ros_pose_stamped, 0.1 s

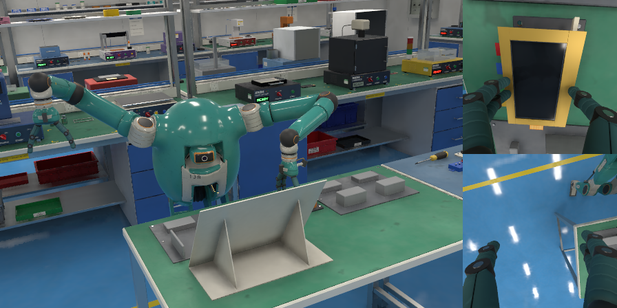R 221 -575 323, 1 0 -100, 0 100 0, 126, tips 0 -75 146, 12 74 147, -12 74 147. L 389 278 57, -3 0 -100, 99 17 -3, 92, tips 0 55 145, 12 -55 147, -12 -55 146. Base. Camera 1967 -358 824, -91 24 -33, 27 96 -5
right_pose: {position: {x: 0.2208, y: -0.5754, z: 0.3229}, orientation: {x: 0.000, y: 1.000, z: 0.001, w: 0.007}}
right_gripper: {position: 0.1261}
right_thumb: {thumb_x: 0.0000, thumb_y: -0.0749, thumb_z: 0.1456}
right_index: {index_x: 0.0115, index_y: 0.0737, index_z: 0.1467}
right_middle: {middle_x: -0.0115, middle_y: 0.0737, middle_z: 0.1467}
left_pose: {position: {x: 0.3891, y: 0.2783, z: 0.0570}, orientation: {x: -0.645, y: -0.764, z: 0.011, w: 0.011}}
left_gripper: {position: 0.0925}
left_thumb: {thumb_x: 0.0000, thumb_y: 0.0547, thumb_z: 0.1454}
left_index: {index_x: 0.0115, index_y: -0.0548, index_z: 0.1465}
left_middle: {middle_x: -0.0115, middle_y: -0.0549, middle_z: 0.1465}
base: {forward: 0.0000, left: 0.0000, turn_left: 0.000}

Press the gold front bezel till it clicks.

right_pose: {position: {x: 0.2217, y: -0.5750, z: 0.3234}, orientation: {x: 0.000, y: 1.000, z: 0.001, w: 0.007}}
right_index: {index_x: 0.0115, index_y: 0.0736, index_z: 0.1468}
right_middle: {middle_x: -0.0115, middle_y: 0.0736, middle_z: 0.1468}
left_pose: {position: {x: 0.3883, y: 0.2781, z: 0.0595}, orientation: {x: -0.644, y: -0.765, z: 0.014, w: 0.014}}
left_gripper: {position: 0.0939}
left_thumb: {thumb_x: 0.0000, thumb_y: 0.0573, thumb_z: 0.1462}
left_index: {index_x: 0.0115, index_y: -0.0535, index_z: 0.1471}
left_middle: {middle_x: -0.0115, middle_y: -0.0536, middle_z: 0.1471}
base: {forward: -0.0001, left: 0.0001, turn_left: 0.000}
